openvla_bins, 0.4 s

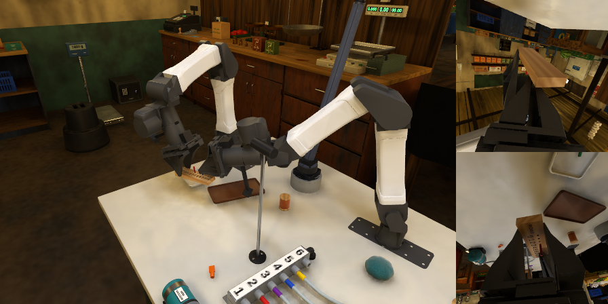R -136 55 916, 38 89 25, 58 -44 68, 34. L -73 54 872, -90 5 42, -35 46 -81, 3. Camera 1394, -1 -88 -48

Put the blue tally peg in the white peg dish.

128 128 128 128 128 128 81 128 128 128 123 100 114 0
